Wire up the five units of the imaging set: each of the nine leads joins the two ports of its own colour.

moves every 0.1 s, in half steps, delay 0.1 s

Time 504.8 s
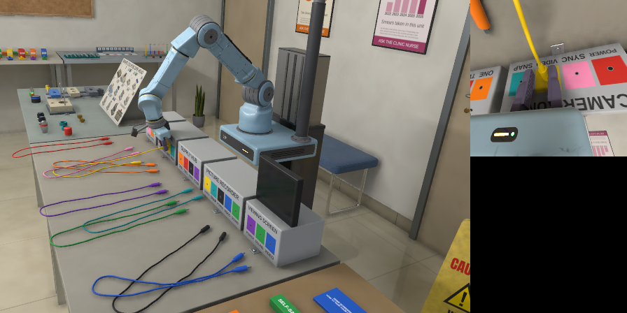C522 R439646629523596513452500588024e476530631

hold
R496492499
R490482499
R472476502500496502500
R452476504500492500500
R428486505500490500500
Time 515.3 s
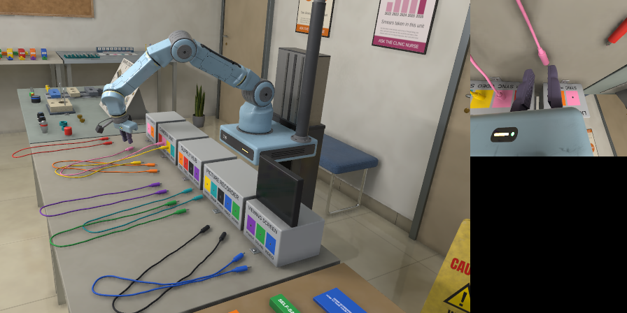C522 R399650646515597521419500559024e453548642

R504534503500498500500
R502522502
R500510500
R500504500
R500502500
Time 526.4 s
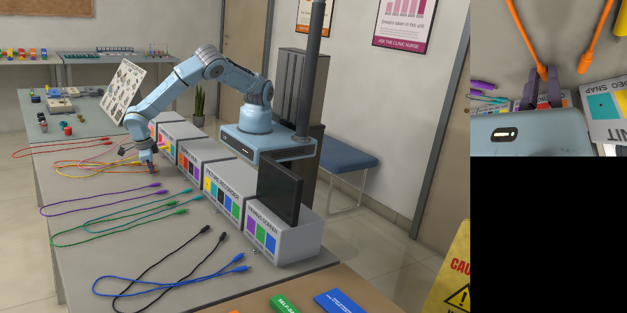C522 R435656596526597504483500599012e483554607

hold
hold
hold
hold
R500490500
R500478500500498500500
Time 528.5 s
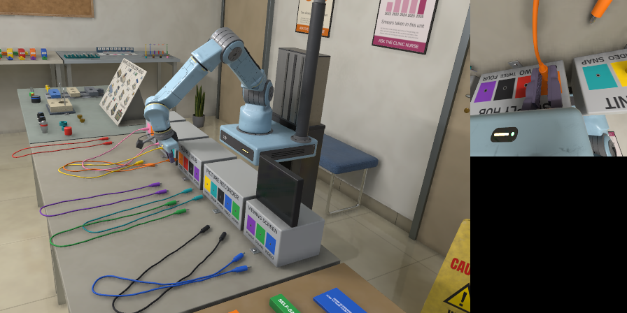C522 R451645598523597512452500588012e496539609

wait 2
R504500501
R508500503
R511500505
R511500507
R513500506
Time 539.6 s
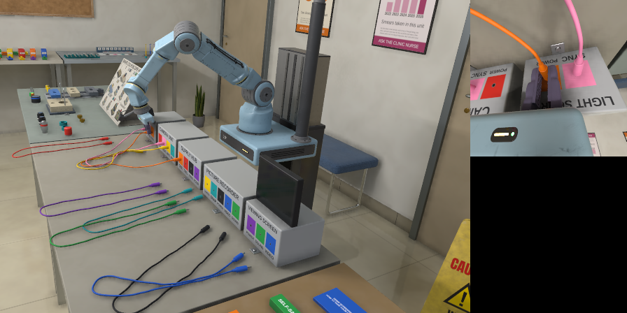C522 R415645673523597513452500587011e458539644

hold
hold
R498500498500500500513
hold
hold
hold
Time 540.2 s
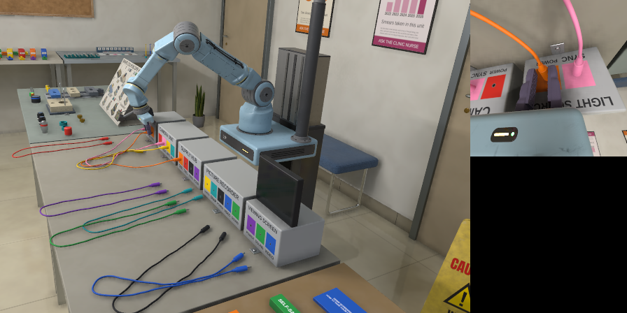C522 R415645673523596513451500587025e458539644

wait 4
R498492496
R495482493
R501474474
R510474452
R523484429498498500500
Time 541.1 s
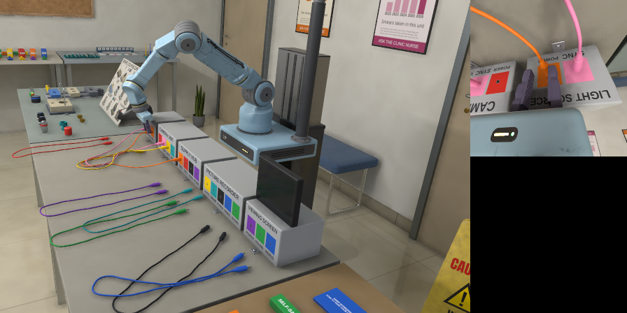C522 R415641669523597513452500587025e461536642

R531496413500494500500
R536500405500490500500
R537500407500488500500
R535500411500486500500
R534500415500486500500
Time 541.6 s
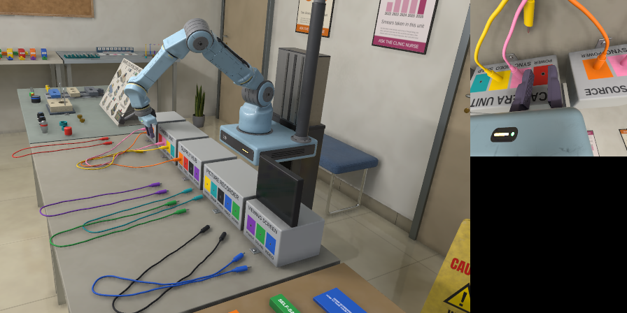C522 R424640645521597514445500583025e473535629

R527500430500490500500e529496474
R521500445500492500500
R515500462
R509500477
R503500492
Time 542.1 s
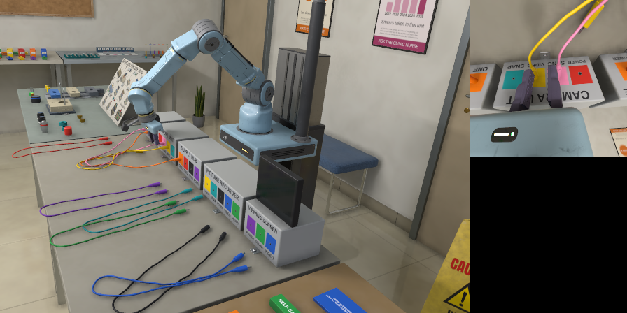C522 R430640629520597516438500579025e479534623

hold
R500500500
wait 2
B500505500
B500514500
R502500498500498500500 B500525500
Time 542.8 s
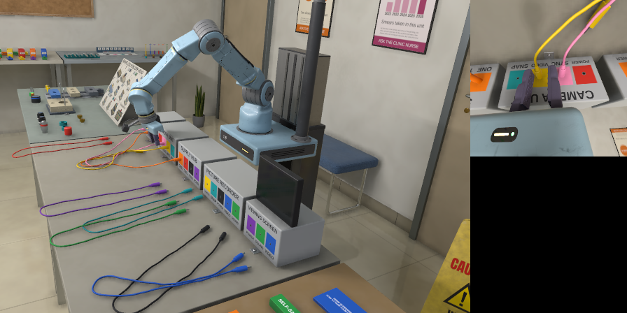C522 R431640628520597516439500579025e481534621

B501535500
R500500500 B501544500
B500551500
B500558500
B500561500
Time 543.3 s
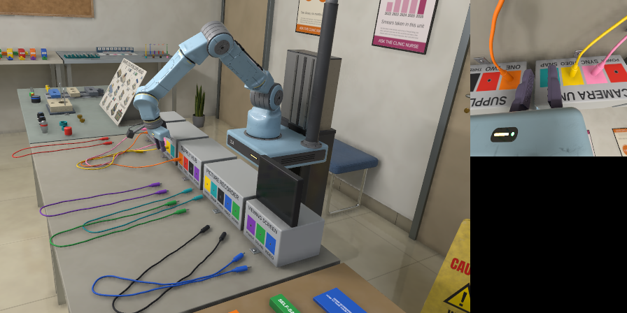C522 R442640608520597516438500578025e493534599

B500562500
B500564500
B500564500
B500562500
B501556500
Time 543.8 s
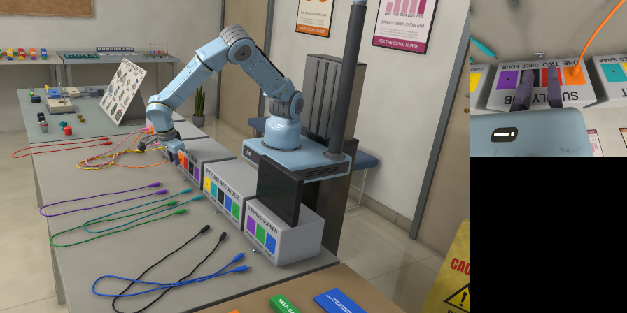C522 R459640577520597516438500578025e510534569

B501551500
B500545500
B500535500
B500527500
B500516500
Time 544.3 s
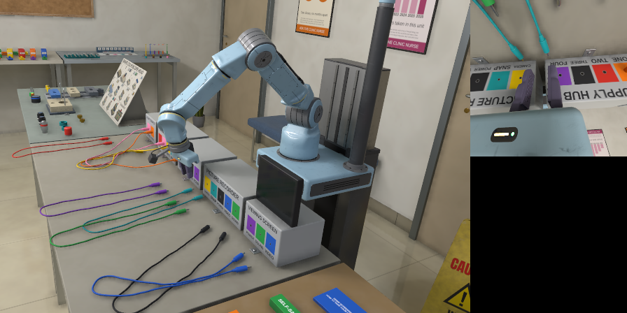C522 R471640555520597516438500578025e521534549

B500506500
hold
hold
hold
hold
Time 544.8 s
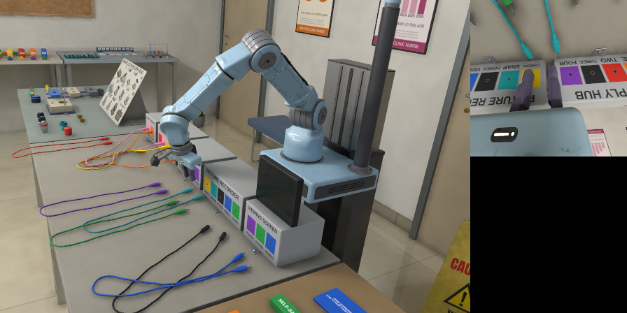C522 R472640553520597516438500578025e521534547

R501500492
R503500479500498500500
R509500461500494500500
R513500444500490500500
R515502426500488500500
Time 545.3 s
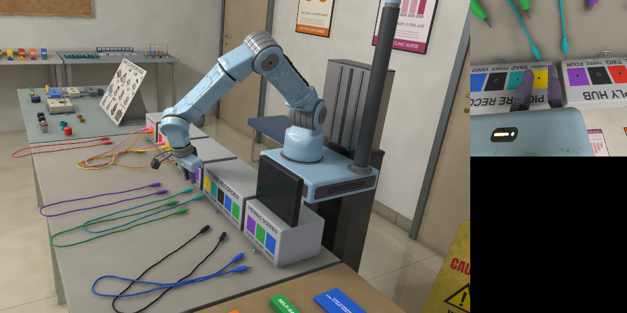C522 R474640545519597517434500576025e524536544

R517502411500486500500
R518502405500484500500
R520500403500484500500
R518500403500484500500
R518502405500484500500
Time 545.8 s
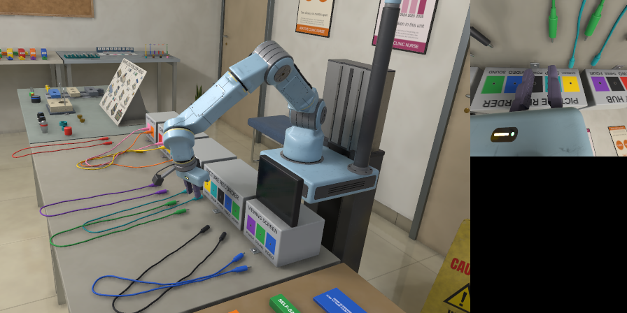C522 R479640519517597520424500565025e531542534

R521504409500484500500
R522506417500486500500
R519508431498492500500
R516508450498496500500
R512504468500498500500
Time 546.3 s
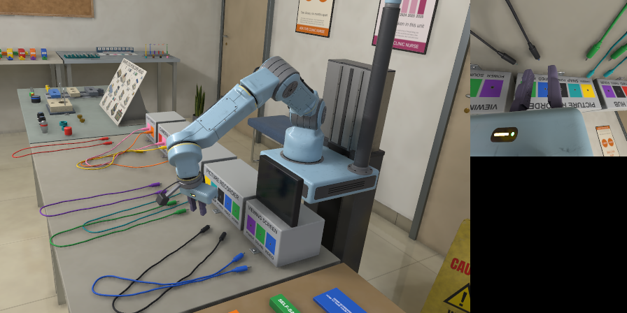C522 R484642499515597521418500557025e535551527

R509504479
hold
hold
hold
hold
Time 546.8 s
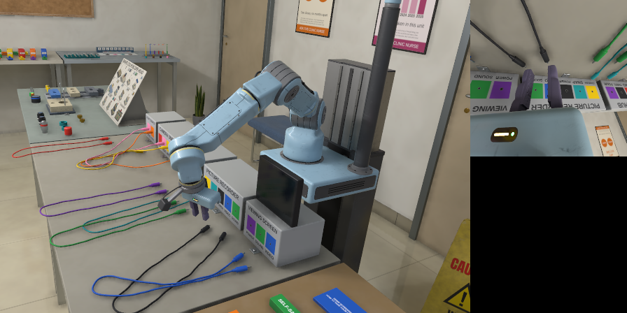C522 R485643496515597522418500557025e535553526

hold
R502506502
R505514505500498500500
R510528513500494500500
R512538517500494500500
R512544515500496500500
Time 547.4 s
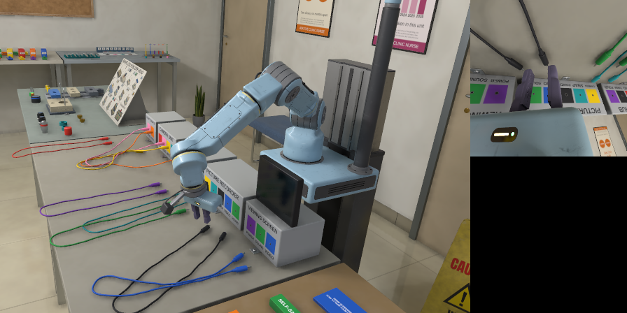C522 R487648498514597522416500554025e536553526

R509542511500496500500
R505534507
R502522504
R500512500
hold
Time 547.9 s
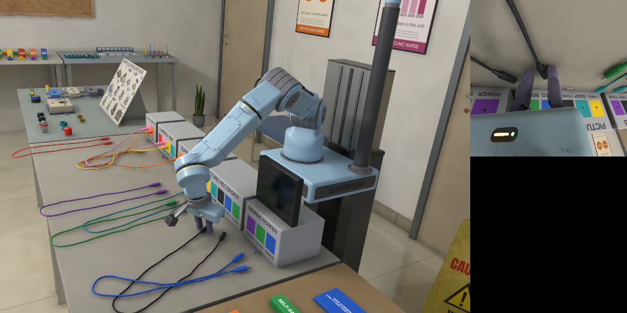C522 R488656500514597522415500553025e536557524

hold
R500500502500500500476
hold
R500500500
hold
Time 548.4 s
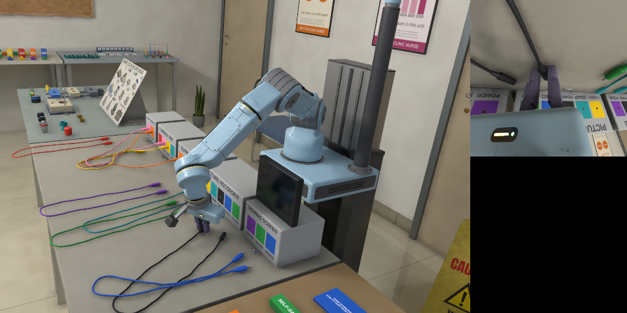C522 R488656500514597522415500553012e536557524

hold
hold
hold
hold
R502490500
R504480501500502500500
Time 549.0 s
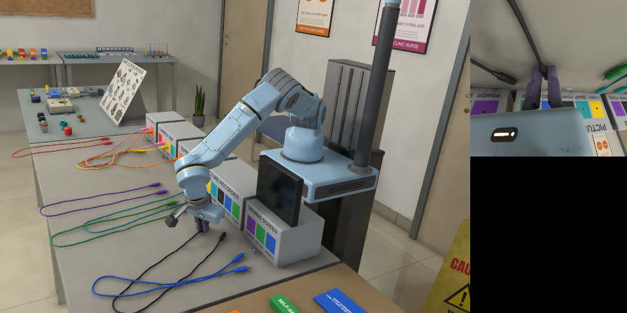C522 R488656500514597522415500553011e536556524

R507464507500508500500
R508452513500514500500
R506454528500524500500e505454522
R501466542500532500500
R496482551500534500500
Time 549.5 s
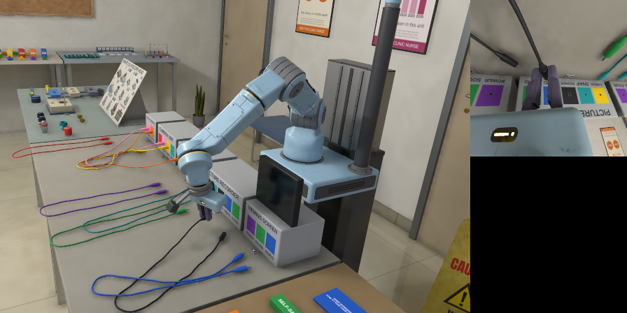C522 R490646505516597520424500565011e538546529

R497494555500534500500
R495500557500534500500
R493500557500532500500
R501502552500524498500
R510504547500516500500
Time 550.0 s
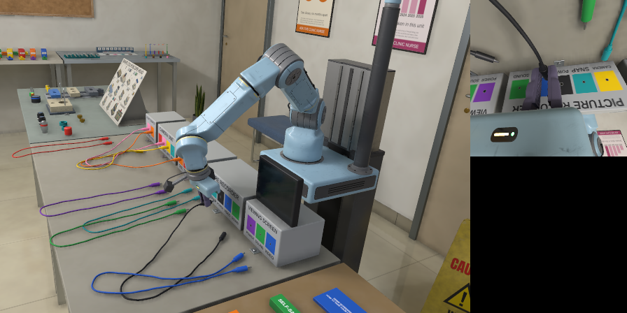C522 R489644520522597514447500585011e536540533

R512504531
R512504517
R507504505
R504500501
hold
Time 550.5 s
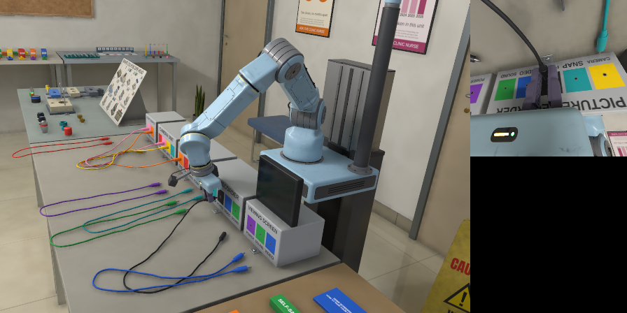C522 R491645526522597513451500587011e537538534

hold
hold
R504500503
R509500507
R511500507
R511500507
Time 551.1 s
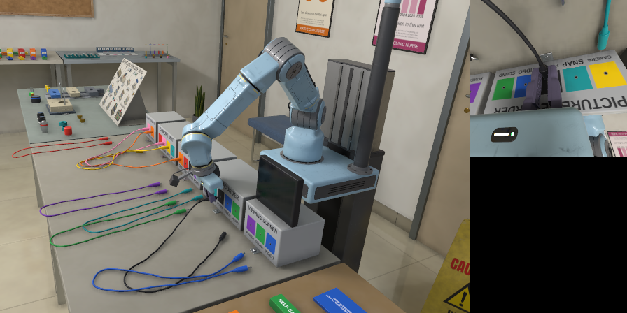C522 R493645527522597513451500587011e538537535

R511500507
R511500507
R515500508
R520500512
R520500512
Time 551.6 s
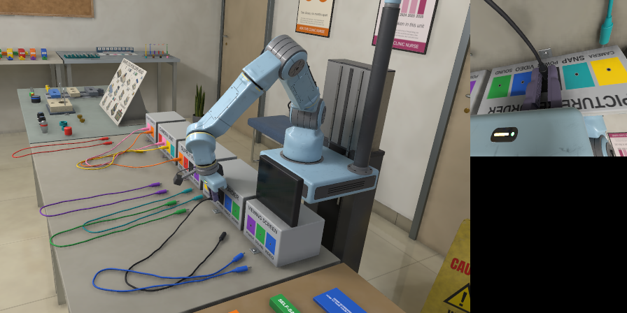C522 R495645528521597512452500588011e539535535

R519500510
R517500510501500496500
R519500510
hold
hold
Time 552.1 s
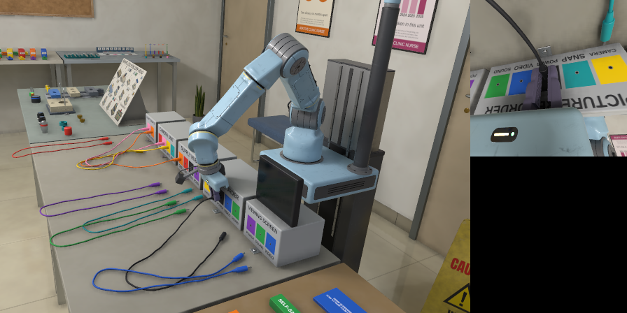C522 R496645529520597511452500588011e540535535

R511500505
R502500502
R500500500
R498500498
hold
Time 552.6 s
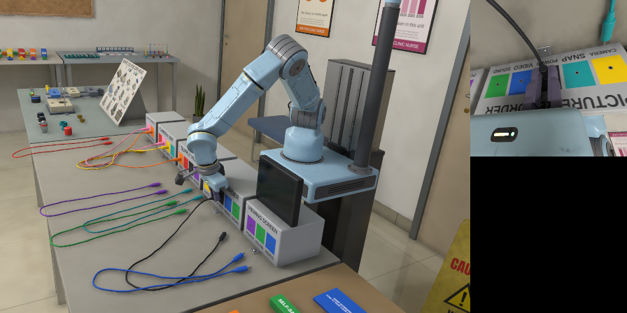C522 R496645529522597513452500587011e539536535

hold
R496500499500500500513
hold
hold
R500500498
hold
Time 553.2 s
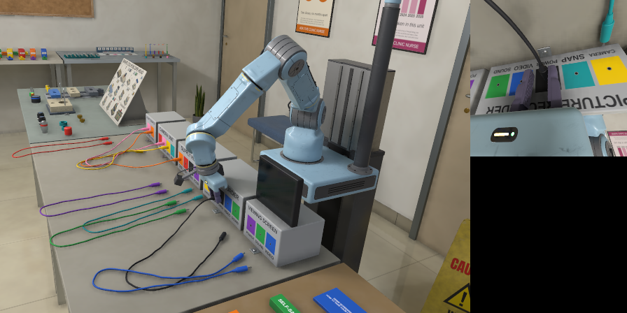C522 R495645529523597513452500587025e538536535

hold
R498492498
R495482495500498500500
R497476476500494500500
R502476455500488500500
R512486432500482500500
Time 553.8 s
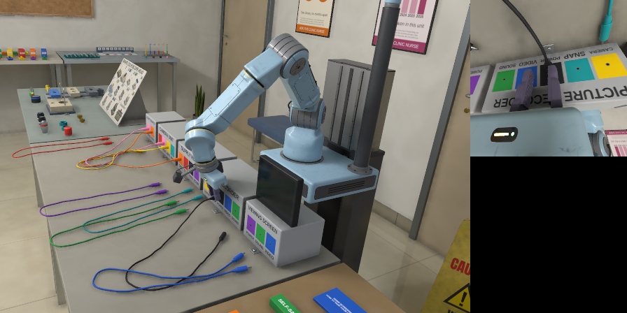C522 R495641523522597514447500585025e541535535

R518496417500478500500
R522502406500474500500
R522502404500472500500
R524500404500472500500
R524500402500474500500
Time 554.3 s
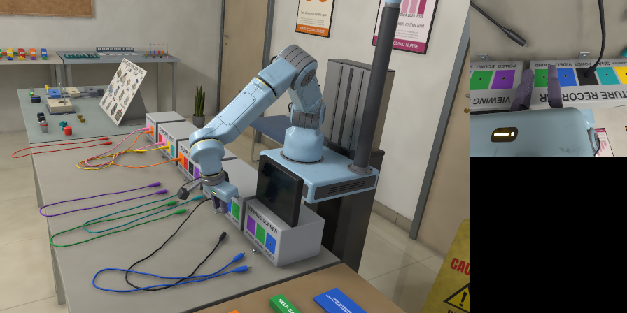C522 R500640498518597519428500570025e546544527

R522500404500474500500
R520502407498474500500
R521504413498476500500
R520506417500478500500
R516508432500486500500
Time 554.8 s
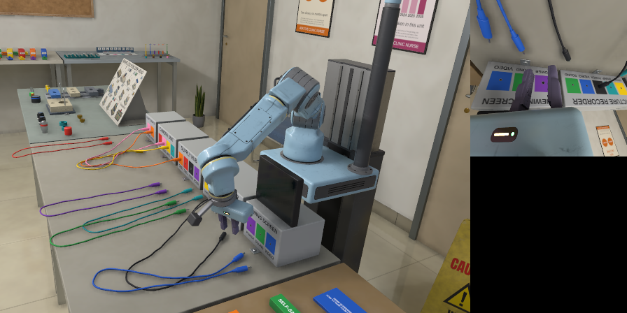C522 R506641473513596523414500551025e547559519

R512508448500494500500
R508504465
R505504479
R503502492
hold
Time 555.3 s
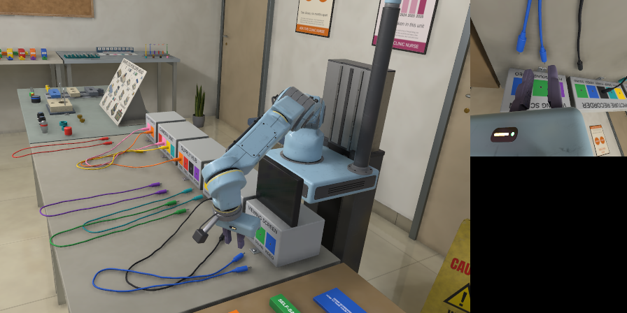C522 R509642464513596523412500548025e546568517

hold
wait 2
R502506504500504500500
R505514507500508500500
R510528513498516500500
R512540519498522500500
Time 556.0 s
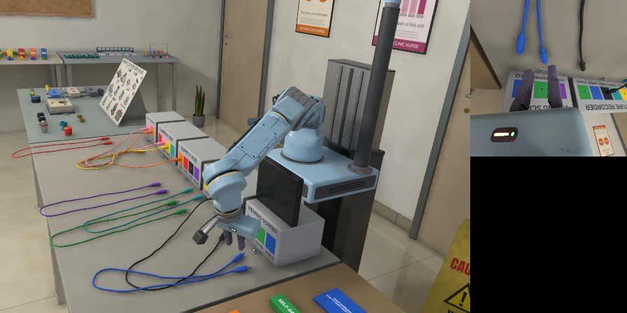C522 R510646465514597522416500554025e547567516

R512544517500516500500
R510544513500510500500
R505536507
R502522504
R502512502
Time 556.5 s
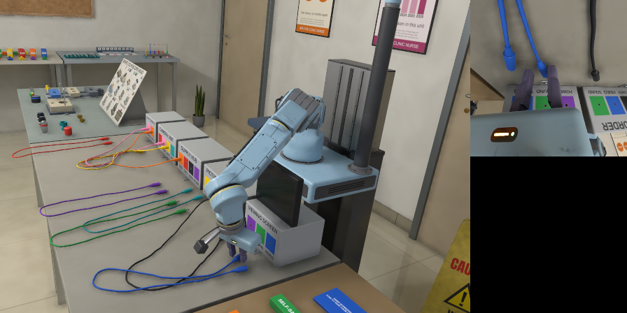C522 R512656469516597520421500562025e549569515

R502506500
R500502500
hold
R500500500500500500476
R500500500
hold
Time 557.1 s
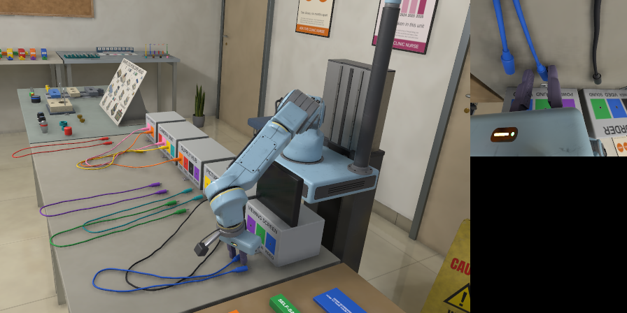C522 R512657469516597520421500562022e549569515

hold
hold
hold
hold
hold
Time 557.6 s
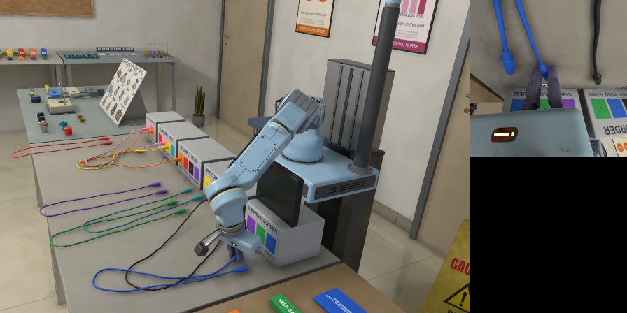C522 R512657469516597520421500562012e549569515

R500490500
R500478500
R500458500
R498442502500502500500
R494438515502508500500e498452518
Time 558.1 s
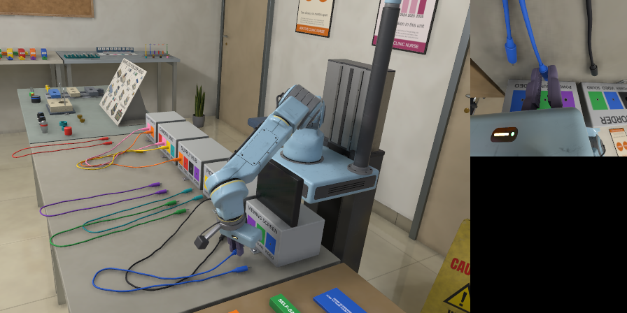C522 R512648469516597520421500562011e549563517

R488446530502514500500
R476464551500518500500
R467484573500520500500
R460496586500522500500
R459500590500524500500
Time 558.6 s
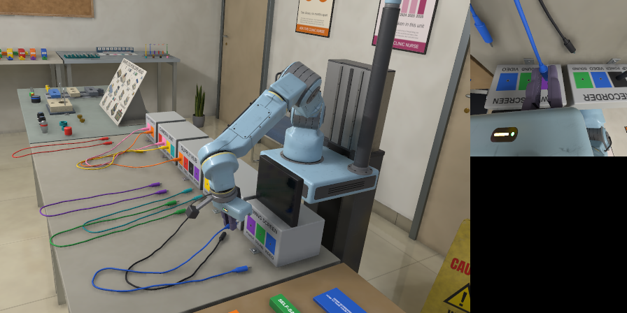C522 R505640485519597517433500575011e547549523

R459500590500524500500
R459502590502524500500
R461502588502522500500
R470506580500516500500
R488516562500510500500
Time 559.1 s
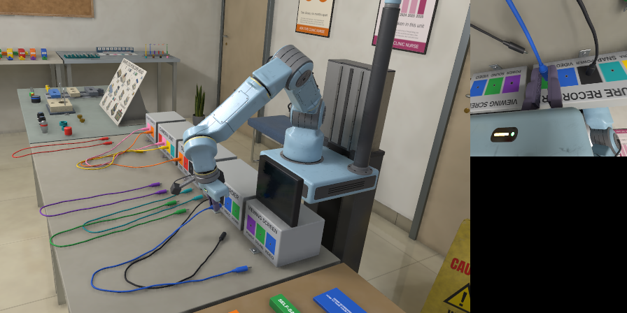C522 R495641509522597513450500587011e541541530

R504524544
R511522523
R511516511
R506508503
hold
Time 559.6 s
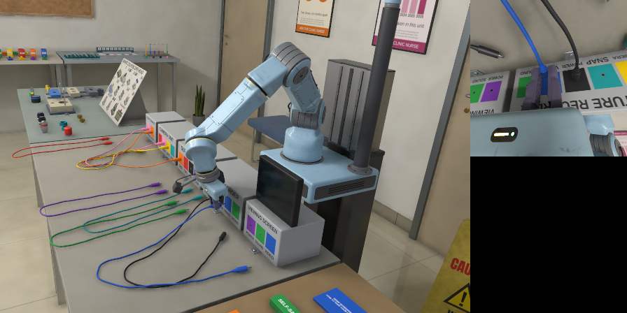C522 R496645515522597513452500588011e541540531

hold
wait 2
R504500501
R508502503
R511502505
R511500505
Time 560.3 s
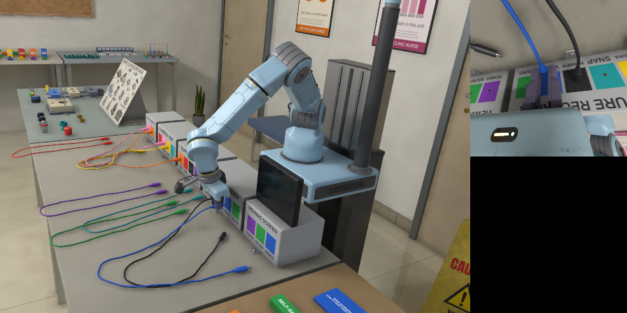C522 R498646516522597513452500588011e542540531

R511498505
R511500507
R517502510
R521500509
R519500510
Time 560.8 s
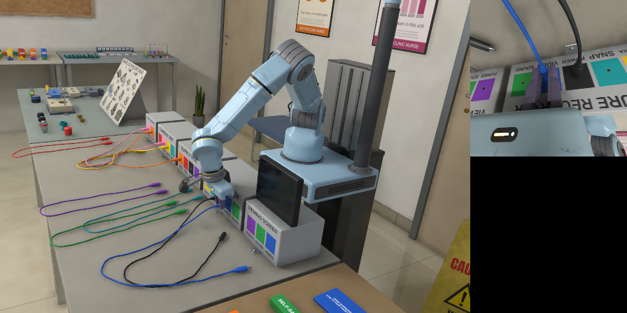C522 R501645518522597512452500588011e544538531

R519500510
R517502508
hold
hold
R511502505
R504502499
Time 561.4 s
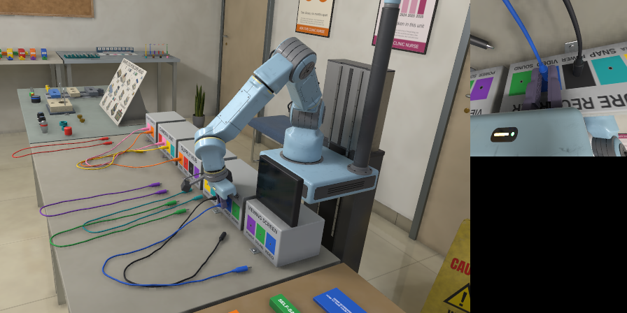C522 R501645518521597512452500588011e545537532

R500500498
R498500496
hold
hold
R498500496498500500512
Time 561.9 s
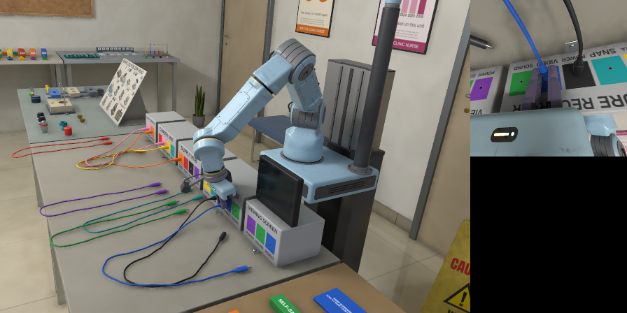C522 R501646518523597513451499587011e544538531

hold
hold
hold
hold
hold
R496492499
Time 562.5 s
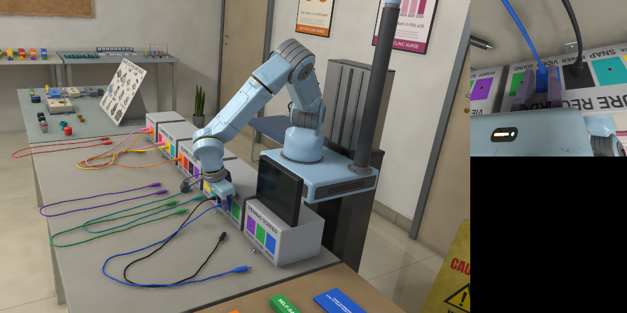C522 R501646518523597513451500587024e544538531

R490482497
R470476500500496500500
R448478505500494500500
R424486508500492500500
R410496507500490500500
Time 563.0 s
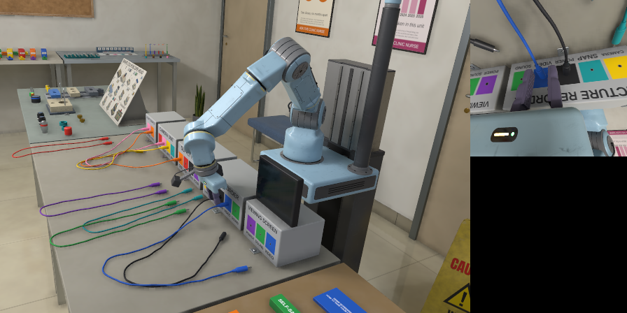C522 R490640518522597513448500585024e538539534

R406504508500490500500
R410506509500490500500
R426506507500492500500
R444506505
R464506503500498500500
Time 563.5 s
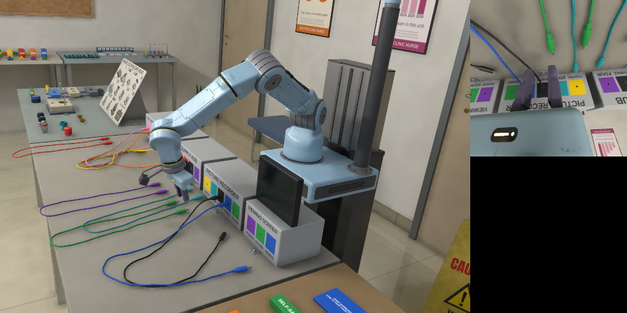C522 R468642520521597515441500581024e523548536

R478504503
R490502499
hold
hold
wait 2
R502506502
